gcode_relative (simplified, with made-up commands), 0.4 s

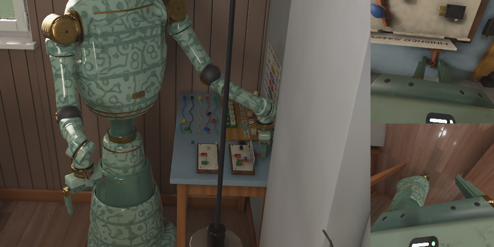R 371 -360 61, 0 0 -100, 0 -100 0, 110. L 461 413 13, 5 5 -100, -67 75 0, 28. Base. Camera 1459 -831 972, -69 56 -47, 62 78 2

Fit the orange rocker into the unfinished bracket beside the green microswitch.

T2 G91 G1 X0.5 Y0.6 Z3.0 A0.1 B0.3 C0.0 S0.3
